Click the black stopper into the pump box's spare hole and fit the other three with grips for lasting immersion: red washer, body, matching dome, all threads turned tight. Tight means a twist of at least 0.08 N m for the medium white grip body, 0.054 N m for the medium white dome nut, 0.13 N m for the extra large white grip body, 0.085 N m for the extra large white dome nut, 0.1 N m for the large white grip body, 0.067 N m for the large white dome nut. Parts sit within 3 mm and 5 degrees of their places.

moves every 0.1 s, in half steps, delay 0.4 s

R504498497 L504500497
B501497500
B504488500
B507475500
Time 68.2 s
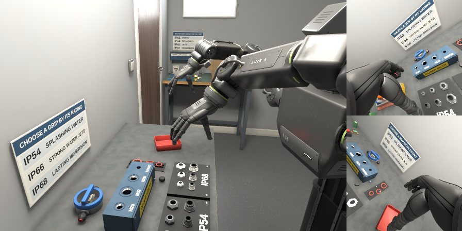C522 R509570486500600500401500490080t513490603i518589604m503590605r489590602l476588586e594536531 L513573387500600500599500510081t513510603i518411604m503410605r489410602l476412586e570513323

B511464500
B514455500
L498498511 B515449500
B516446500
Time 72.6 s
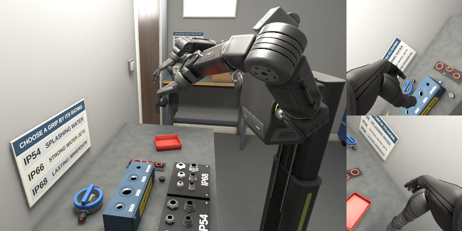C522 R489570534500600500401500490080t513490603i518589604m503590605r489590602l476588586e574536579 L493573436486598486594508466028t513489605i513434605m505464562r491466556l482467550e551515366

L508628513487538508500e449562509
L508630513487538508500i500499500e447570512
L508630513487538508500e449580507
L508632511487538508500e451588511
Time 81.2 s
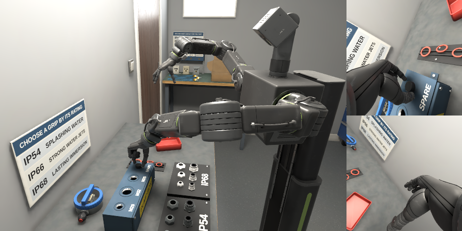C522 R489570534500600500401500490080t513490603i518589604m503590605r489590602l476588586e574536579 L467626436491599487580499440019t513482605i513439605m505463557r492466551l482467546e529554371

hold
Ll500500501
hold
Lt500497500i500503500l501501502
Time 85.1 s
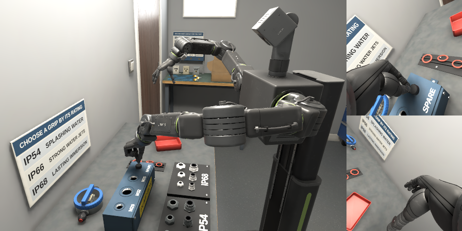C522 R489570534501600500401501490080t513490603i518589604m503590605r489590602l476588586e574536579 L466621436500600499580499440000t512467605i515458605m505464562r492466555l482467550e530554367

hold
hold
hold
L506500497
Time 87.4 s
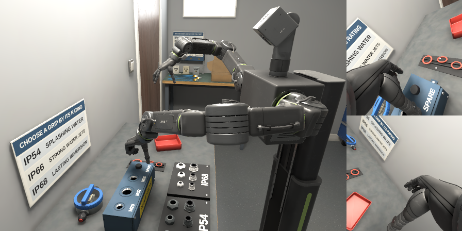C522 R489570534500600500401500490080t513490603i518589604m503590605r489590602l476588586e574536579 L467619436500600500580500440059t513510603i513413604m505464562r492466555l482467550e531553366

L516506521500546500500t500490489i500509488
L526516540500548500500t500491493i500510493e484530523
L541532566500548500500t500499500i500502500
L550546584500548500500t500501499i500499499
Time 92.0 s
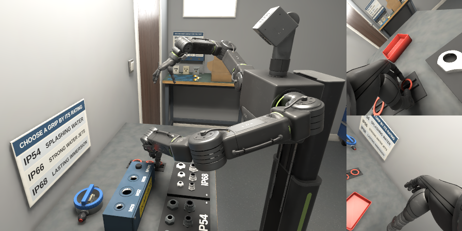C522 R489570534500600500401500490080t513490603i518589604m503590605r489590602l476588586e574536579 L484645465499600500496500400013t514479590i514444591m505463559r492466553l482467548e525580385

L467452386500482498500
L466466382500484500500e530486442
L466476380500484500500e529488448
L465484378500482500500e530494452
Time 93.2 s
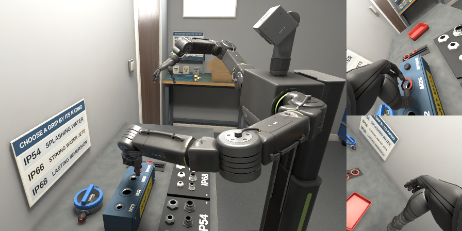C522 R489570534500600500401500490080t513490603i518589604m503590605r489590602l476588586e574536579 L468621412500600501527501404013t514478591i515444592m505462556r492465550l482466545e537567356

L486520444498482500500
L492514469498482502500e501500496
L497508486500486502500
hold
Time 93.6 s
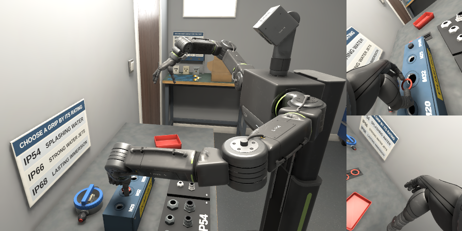C522 R489570534500600500401500490080t513490603i518589604m503590605r489590602l476588586e574536579 L462624392500600501537501407013t514478591i515444592m505462556r492465550l482466545e540570353

hold
hold
hold
hold
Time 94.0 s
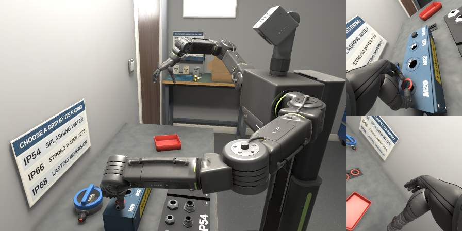C522 R489570534500600500401500490080t513490603i518589604m503590605r489590602l476588586e574536579 L459628385499600500547500412013t514478591i515444592m505462556r492465550l482466545e540571352

hold
L504500501
hold
hold
L502498500
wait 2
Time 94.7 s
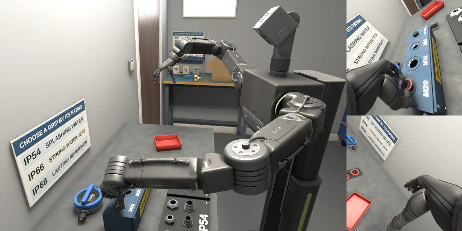C522 R489570534500600500401500490080t513490603i518589604m503590605r489590602l476588586e574536579 L459628385499600500548501412013t514478591i515444592m505462556r492465550l482466545e541571352

L500504500
L496510499498500498500
L498514498
L500514498
L502512500
L502508500
hold
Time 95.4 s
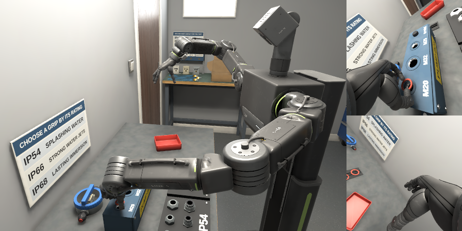C522 R490570534500600500401500490080t513490603i518589604m503590605r489590602l476588586e574536579 L459629385500600500548500412013t514478591i515444592m505462556r492465550l482466545e540572353

hold
hold
L502500500500502500500t500499500i500503499
L502500500500504500500i500501500
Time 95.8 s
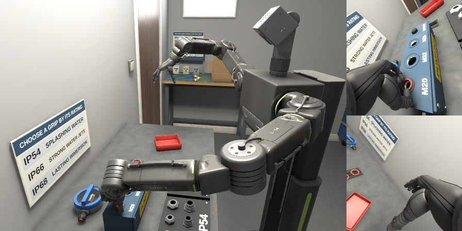C522 R489570534500600500401500490080t513490603i518589604m503590605r489590602l476588586e574536579 L459631384500600499548499412013t514478591i515444592m505462556r492465550l482466545e539573354

L502500500500506500500t500501500i500499500
L504498499500506500500i500498500
L504498499500506500500t500503500i500497500
L504496499500506500500t499506500i499493500m500501502r500500502l500500501
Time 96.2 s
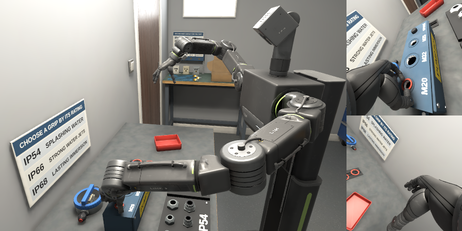C522 R489570534500600500401500490080t513490603i518589604m503590605r489590602l476588586e574536579 L458631384500600499547499412013t514479591i515444592m505462556r492465550l482466545e539573354

L502490500500506500500t498511501i498489500m500501504r500500503l500501502
L502484500t498512503i498487502m500500505l500502503
L503482504500504500500t499509502i499491502m500500504
L502486510500504502500m500500503r500500502l500501502
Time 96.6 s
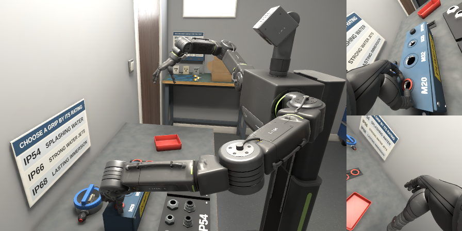C522 R489570534500600500401500490080t513490603i518589604m503590605r489590602l476588586e574536579 L459631384500600499544499410015t514480591i515442592m505462556r492465550l482466545e539573355

L503486536500506502500
L504482566500506500500
L504480597500506500500r500500501l500499501e482484522
L503480615e477482529
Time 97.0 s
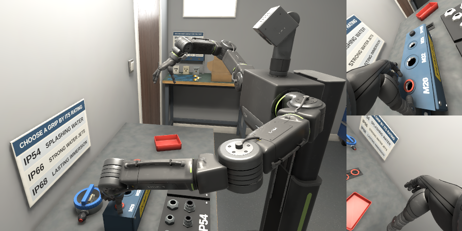C522 R489570534500600500401500490080t513490603i518589604m503590605r489590602l476588586e574536579 L458629385500600499542499409034t512493593i513429594m505463561r492465553l482468548e538572355

L505484625500504500500r500501501e472486538
L504486630502504500500e470490546
L504492630502506500500e464494558
L503494628e465496561
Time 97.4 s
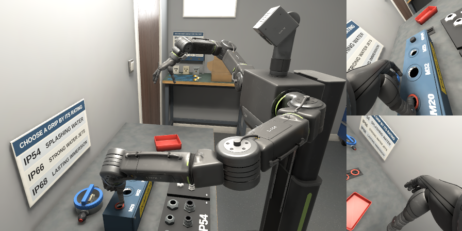C522 R489570534500600500401500490080t513490603i518589604m503590605r489590602l476588586e574536579 L458626397500600499538499408035t512494593i513428594m505463562r492465554l482468549e536570358

L503498628500506500500e466500569
L505502627e464502578
L505508627500506502500e467502583
L505514627
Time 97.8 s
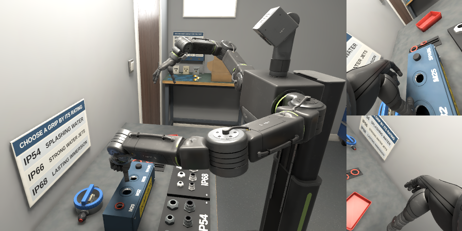C522 R489570534500600500401500490080t513490603i518589604m503590605r489590602l476588586e574536579 L459624420500600499536499407035t512494593i513428594m505463562r492466555l482467550e530568367

L505524625502506502500
L504532619
L504546607500504500500
L504556589500504502500
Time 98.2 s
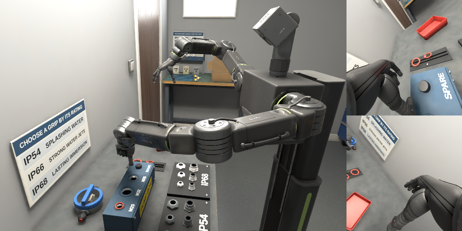C522 R489570534500600500401500490080t513490603i518589604m503590605r489590602l476588586e574536579 L459625440500600499533499406035t512494593i513428594m505463562r492466555l482467550e525568377

L503558560500506502500
L504554532
L504536511
hold
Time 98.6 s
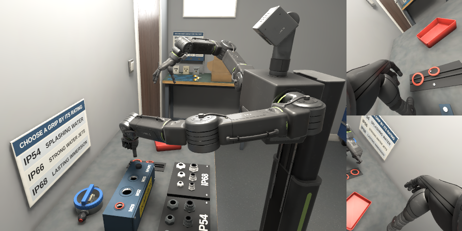C522 R489570534500600500401500490080t513490603i518589604m503590605r489590602l476588586e574536579 L459631461501600499531499405035t512494593i513428594m505463562r492466555l482467550e522573394

hold
hold
hold
hold
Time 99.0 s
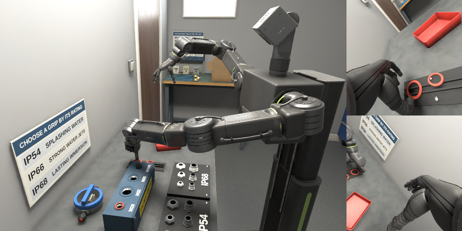C522 R489570534500600500401500490080t513490603i518589604m503590605r489590602l476588586e574536579 L459641469500600499528499404035t512494593i513428594m505463562r492466555l482467550e522580405

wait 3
L503512495t500497499i500501500
L503526495t500494499i500504500m500500499r500500499l501500499
L504534497502502500500t500498499i500501500m500500501r499500500l501500500
L502534498t500497500i500504500m500500499r500500499l500500499
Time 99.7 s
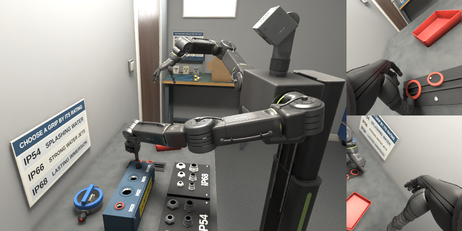C522 R489570534500600500401500490080t513490603i518589604m503590605r489590602l476588586e574536579 L459641470500600499528499404035t512494593i513428594m505463562r492466555l482467550e522580405

L502530498m500500497r500500498l500500498
L504522497i500502499m500500497
L504512499m500500497r500500498l501500498
L504504497m500500497r500500498l500500498
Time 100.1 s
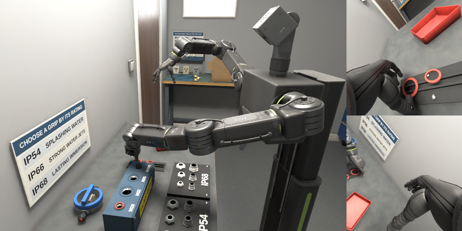C522 R489570534500600500401500490080t513490603i518589604m503590605r489590602l476588586e574536579 L459645469500600500527500404030t512490592i513430594m505463562r492466555l482467549e523582406

L504500497t500503499i500497498m500500503r500500502l500500501
Ll500500503
Li500498499
Lt500499499i500502500r500500502
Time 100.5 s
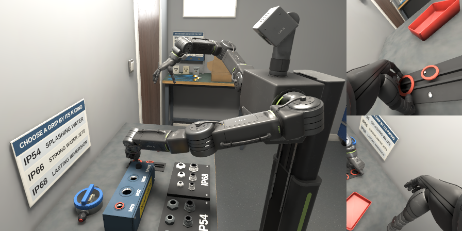C522 R489570534500600500401500490080t513490603i518589604m503590605r489590602l476588586e574536579 L459649469500600500527500404028t512488592i513432593m505463558r492466552l482467547e524585409

Lt501495499i501505500
hold
Lt501496500i501505500
Lt500499500i500501500
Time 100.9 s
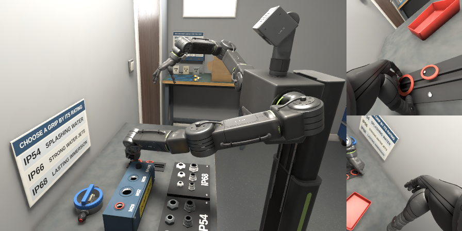C522 R489570534500600500401500490080t513490603i518589604m503590605r489590602l476588586e574536579 L459649469500600500527500404032t512491591i513430592m505463562r492466555l482467550e524585409

Lt500497500i500504499m500500499r500499498l500500499
L504494497500498500500m500500497r500500497l500500498
L503474495500494500500t500496499
L502450489500490500500m500500497r500500498l501500498
L505424473500484500500t500496499i500503499m500500497r500500498l501500498e487444431
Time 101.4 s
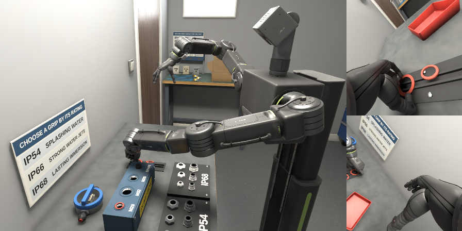C522 R489570534500600500401500490080t513490603i518589604m503590605r489590602l476588586e574536579 L459649469500600500527500404026t513488591i513434592m505463562r492467556l482467550e524585409

L505410448500480500500i500503499r500500498e490430412
L508410423500478500500m500500498l500500498e499428396
L508418401500478500500i501504499r500499498e507438395
L510434386500480500500l500499499e517448395
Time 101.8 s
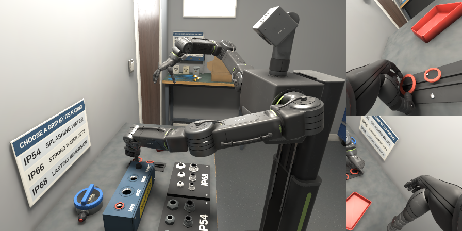C522 R489570534500600500401500490080t513490603i518589604m503590605r489590602l476588586e574536579 L459642468500600500532500405024t513486590i513436591m505463558r492466552l483467547e522580402

L508448379502480498500e530456397
L509460372502478498500
L508472368500478498500
L508480368500478500500
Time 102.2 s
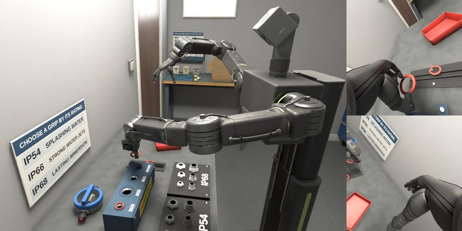C522 R489570534500600500401500490080t513490603i518589604m503590605r489590602l476588586e574536579 L459629455499600500543500410024t513486590i513436591m505463556r492466550l482467546e522571388

L508490368500480500500
L508498368500480498500e546498428
L507508373500480498500e544500439
L507518393500478498500
